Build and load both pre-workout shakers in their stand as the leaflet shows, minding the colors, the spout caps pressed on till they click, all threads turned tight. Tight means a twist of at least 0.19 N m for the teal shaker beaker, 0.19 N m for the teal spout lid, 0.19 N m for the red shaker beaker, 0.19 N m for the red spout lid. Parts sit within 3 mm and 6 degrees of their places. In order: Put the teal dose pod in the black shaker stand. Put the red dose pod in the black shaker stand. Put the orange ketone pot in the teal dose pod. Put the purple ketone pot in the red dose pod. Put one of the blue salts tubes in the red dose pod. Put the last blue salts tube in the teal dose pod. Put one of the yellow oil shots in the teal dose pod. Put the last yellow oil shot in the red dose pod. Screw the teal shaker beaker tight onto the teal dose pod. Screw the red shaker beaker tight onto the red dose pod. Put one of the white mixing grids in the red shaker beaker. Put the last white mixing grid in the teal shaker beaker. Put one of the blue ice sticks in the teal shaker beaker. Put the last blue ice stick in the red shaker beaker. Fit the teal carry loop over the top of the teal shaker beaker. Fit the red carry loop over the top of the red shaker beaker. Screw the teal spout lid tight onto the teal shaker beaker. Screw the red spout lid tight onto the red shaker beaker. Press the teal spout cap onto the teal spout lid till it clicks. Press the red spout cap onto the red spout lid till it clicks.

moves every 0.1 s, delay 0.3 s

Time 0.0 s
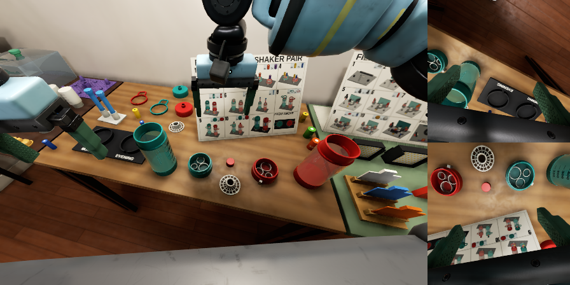C551 R505558326500600500400500495110e577513301 L434549288499600501400499494110e373490241

hold
R500496500e499506502 L500497500e503492496
R500488500e497513505 L500489499e508476490
R500480500501500500500e495512505 L501480499501500500500e511464487
R501475499e493506503 L501474500e512461487
R501476499e492503501 L500475500e511465490
R500479500e491503500 L499479500e509468492
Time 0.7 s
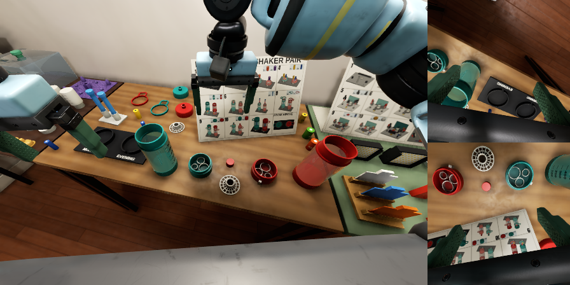C551 R505557326500600500400500495110e576517303 L434549288499600500400499494110e375487240

R500487501e491504498 L500486501e508471497
R500498501499500500500e492512499 L500496501499500500500e506482501
R500503501e493512501
hold
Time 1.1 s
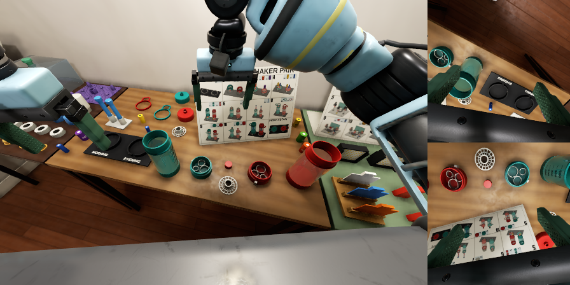C551 R504557331500600501400500495110e573531308 L434549293499600501400499494110e379483239

R500498500
hold
L499499499
L492497496
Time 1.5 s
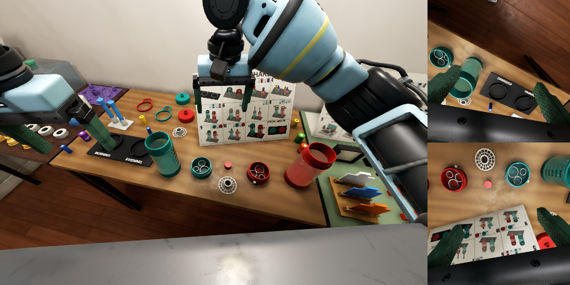C551 R504560332500600500400500495110e570537309 L434551294499600500400499494110e381481241

L483492491
L471487485
L463483480
L458481477
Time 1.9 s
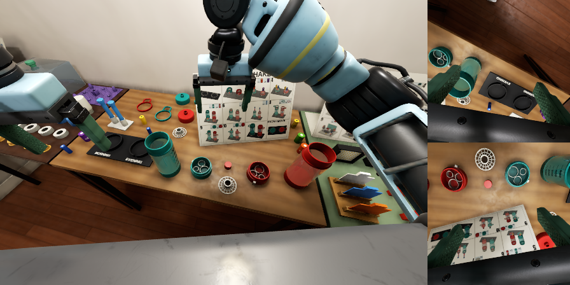C551 R504560332500600500400500495110e570537309 L432550293499600501400499494110e379482239

L456480477
L456480477
L456481476
L465488480
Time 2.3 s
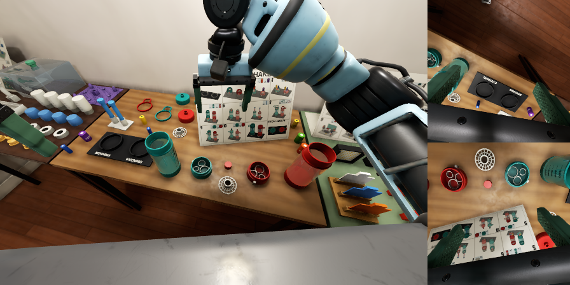C551 R504560332500600501400500495110e571537309 L415543284500600501400500494110e368491226

L474496485
L480500488
L481500489e492525497
L482501488e496516490
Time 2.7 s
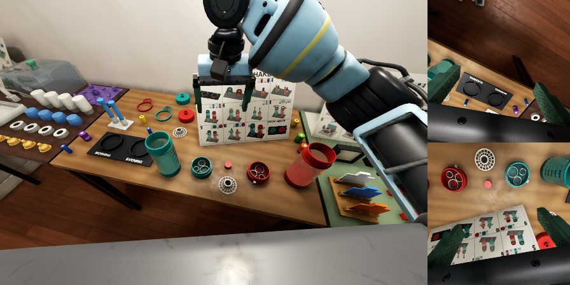C551 R504560332500600501400500495110e571537309 L400536276500600501400500494110e359509216

L484507489e499510484
L487512489e500509483
L488513490500501501500e502505481
L489513490e505497474
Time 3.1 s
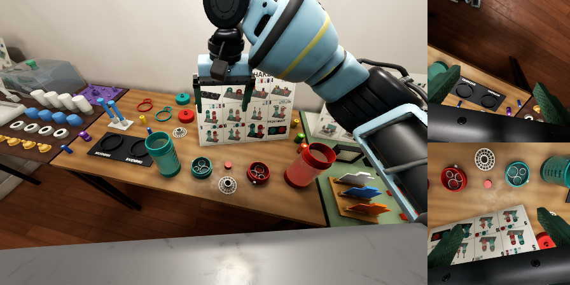C551 R504560332500600501400500495110e571537309 L391537270500600501400500494110e355520213

L488518488e510490466
L488530486e517482456
L488542484e519486456
L490548486e515494467
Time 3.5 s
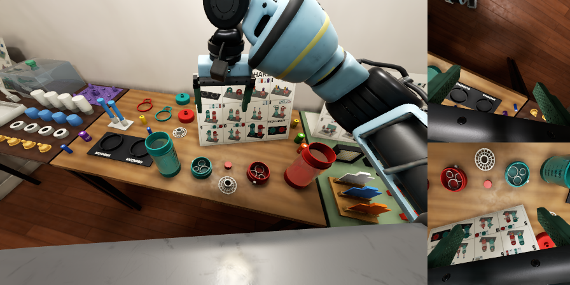C551 R504560332500600500400500495110e571537309 L385543266500600501400500495110e356522204

L495548493e507501482
L505534512e493506512
L514516531e480518542
L519498540e476528559
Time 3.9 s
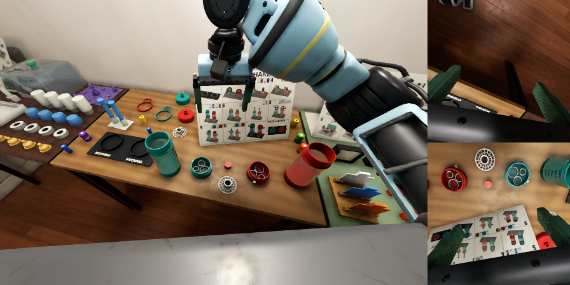C551 R504560332500600501400500495110e570537309 L381562260500600501400500494110e363517187

L520485541e479536567
L516484531
L511489520
L507491514
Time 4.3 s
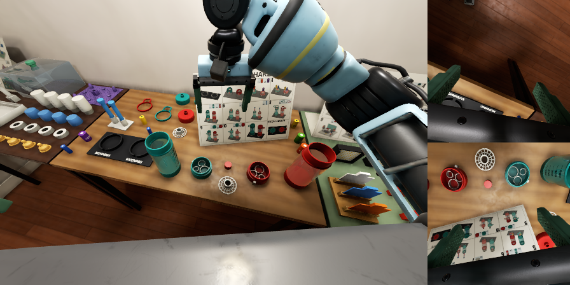C551 R504560332500600500400500495110e571537309 L386567271500600501400500494110e356524201

L506492513
L507493514e501512528
L508493514e502503525
L508491516e502495523
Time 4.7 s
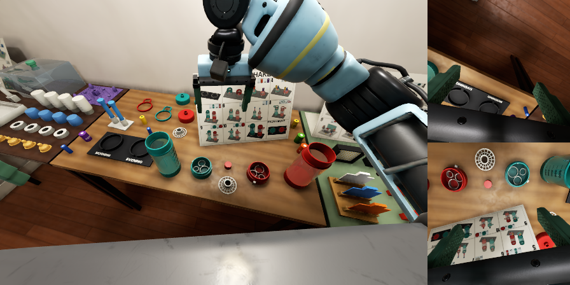C551 R504560332500600501400500495110e570537309 L391561282500600501400500494110e353536221

L509489519e504490525
L511486522e505487527
L512486523e506486526
L513487526e509487530
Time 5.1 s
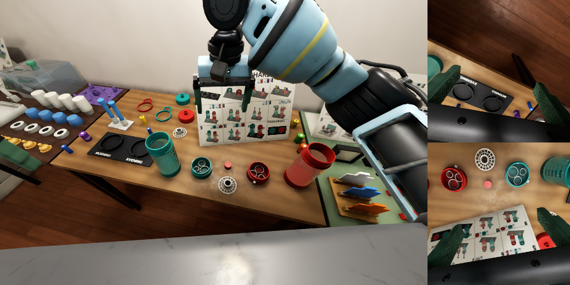C551 R504561332500600500400500495110e571537309 L394559288500600501400500494110e354539232

L515483531e512482533
L515484529500500501500e512481529
Re501499500 L512488522e511482520
L507494513e506488509
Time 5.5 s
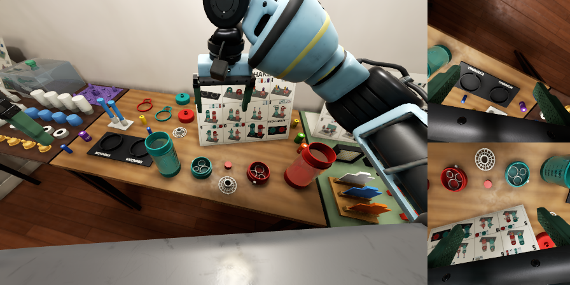C551 R504560332500600501400500495110e570537309 L399553298500600500400500494110e357533244

L502497504e502496503
hold
hold
R501499501 L501501500
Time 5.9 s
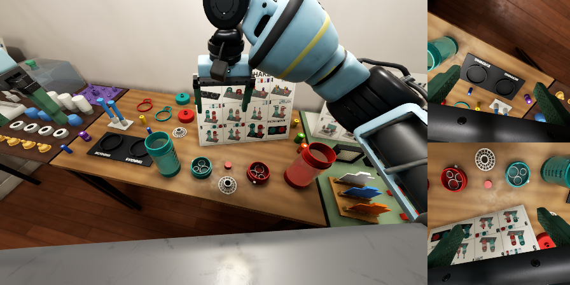C551 R504560332500600500400500495110e571537309 L404547308499600500400499494110e361525254

R505492503e502491500 L509505501
R512484506e510480498 L518510501e502495505
R526483514e522472494 L529517501500499500500e506494508
R538484520500500500500e531470490 L537522501500498500500e509497514
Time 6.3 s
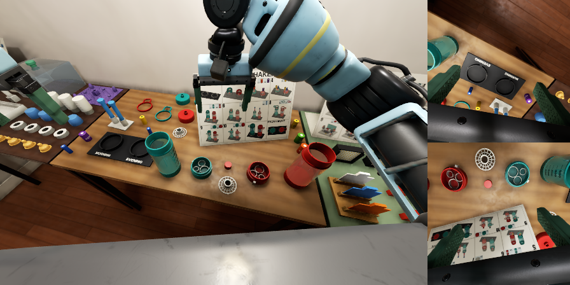C551 R505560332500600500400500495110e571536309 L405548308499600500400499494110e362525254

R542491522e532471488 L542527502500497500500
R537496521e528475487 L543528503500497499500
R528501516e520483490 L543528502500497499500
R518505510e513489493 L543528501500497499500
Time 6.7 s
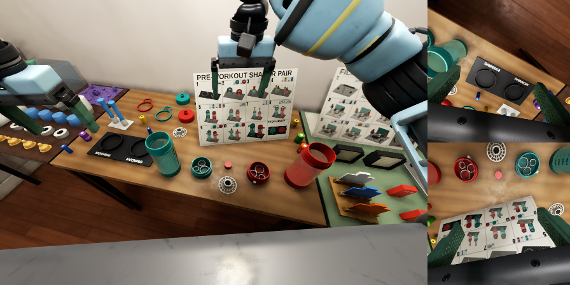C551 R517553339500600500400500495110e579526307 L418556309499600500400499492110e364524258

R508505505 L543529501500497500500
L543528502500496500500
R500501500 L543529501500496499500
L543529501501496499500
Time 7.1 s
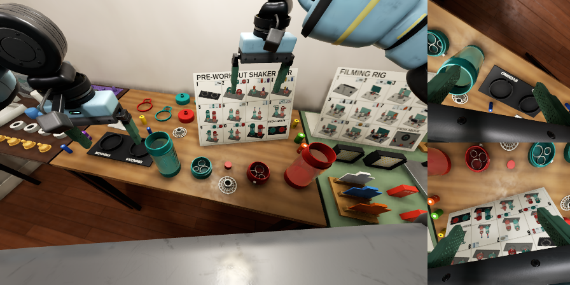C551 R528554345500600500400500495110e589518302 L437568310499600500401499487110e371525270

L543530499501497499500
L542530499500497500500
L542530502500496500500
L541530506500496499500
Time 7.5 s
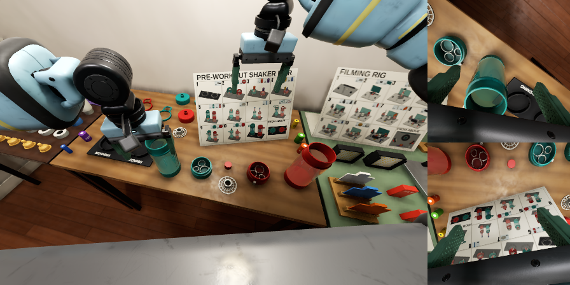C551 R528554345500600500400500495110e589518302 L456581310499600500402499481110e383529283

L538531512500497499500
L534531519501498499500
L527531522501498500500
L519528522500498500500
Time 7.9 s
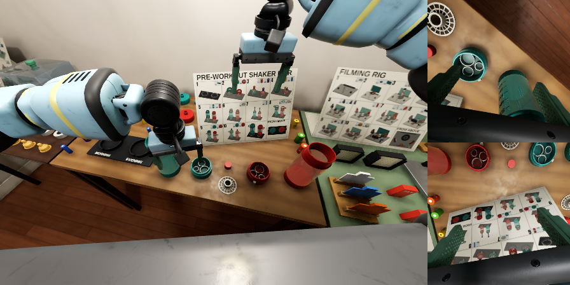C551 R528554345500600500400500495110e589518302 L474594312499600500403499476110e398535294

L511523518
L506517512
L502508505
hold
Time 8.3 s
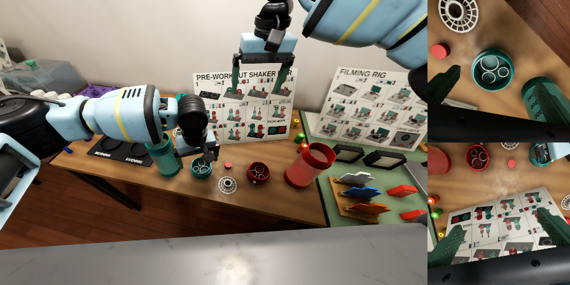C551 R528554345500600500400500495110e589518302 L485607321499600499404499473110e412543299

hold
hold
L499507502501499499500
L498515502
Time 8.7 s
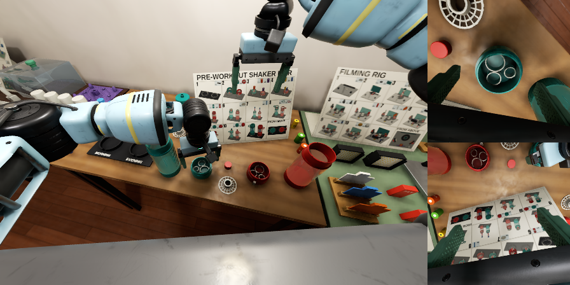C551 R528554345500600500400500495110e589518302 L486611323499600500404499473110e415546300

L498520501500499500500
L499520501500499500485e502508500
L500517500e502505500
L500511500
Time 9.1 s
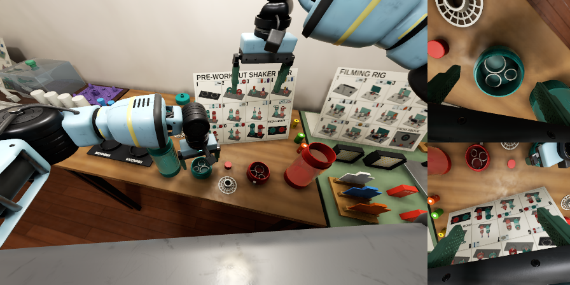C551 R528554345500600500400500495110e589518302 L485614324500600501404500472110e414548299

L500505500
L500502500
hold
L500500500500500500482
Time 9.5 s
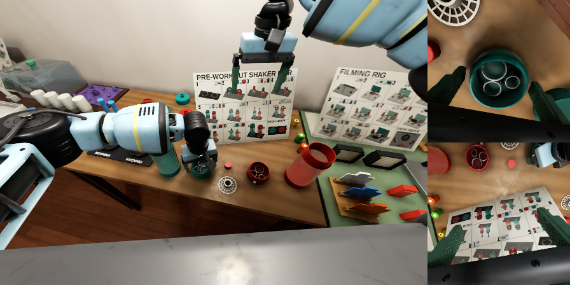C551 R528554345500600500400500495110e589517302 L485621324500600501404500471095e415551299

hold
hold
hold
hold
hold
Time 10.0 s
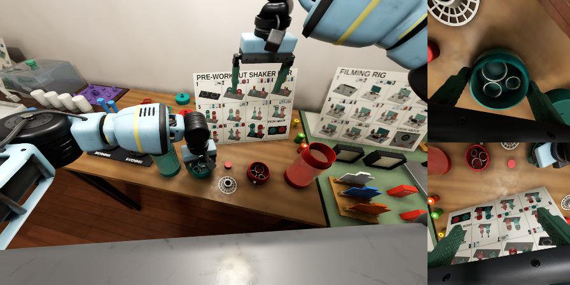C551 R528554345500600500400500495110e589518302 L485621324500600501404500471083e415551299

L500500500500500500490
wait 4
L500490502500499500500
L500480507500496500500
L498474520500491500500
L495472532500487500500
L491471539500483500500
L485473541500480500500
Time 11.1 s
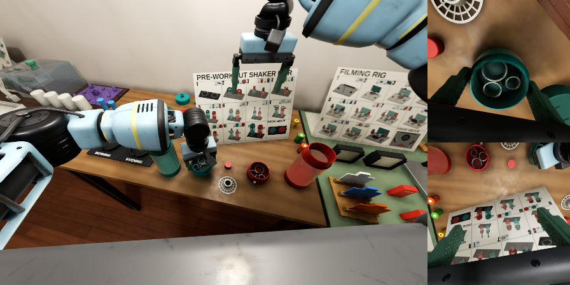C551 R528554345500600500400500495110e589518302 L485617325500600501405500468083e414549299

L476478538500478500500e498487500
L467482535500477500500e493488499
L458488528500475501500e485492496
L454493521500474500500e479496494
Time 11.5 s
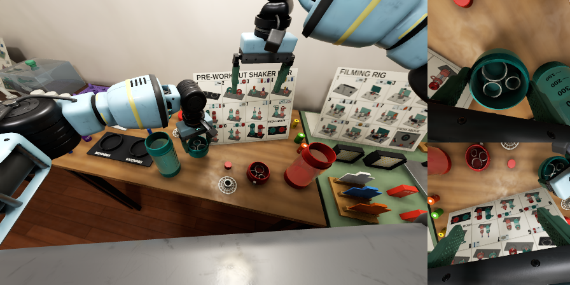C551 R528554345500600500400500495110e589518302 L482606339500600500414500450083e416544300

L450497516501472500500e473498491
L448500511501472500500e472500490
L448503507500472501500e472501487
L447504505500471500500e472501487
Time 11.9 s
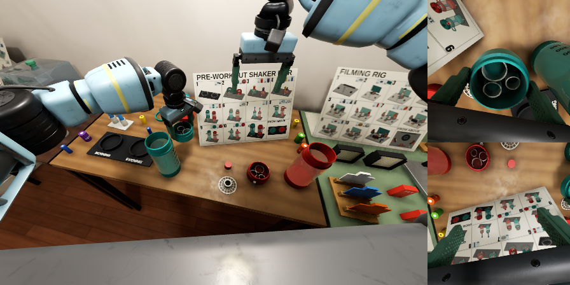C551 R528554345500600500400500495110e589518302 L467599352500600500437500422083e410540299

L448505502500471500500e472502486
L448505501500472500500e474502485
L448505500500473501500e477502485
L448506500500473501500e478502484
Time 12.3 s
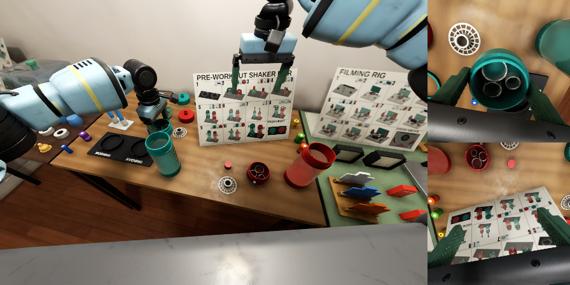C551 R528554345500600500400500495110e589518302 L441600357501600501481501402083e398541293

L449508499500474500500e480503486
R500500500 L447509499500476500500e482504486
L448509499500478500500e485504487
L450510499500479500500e488504489
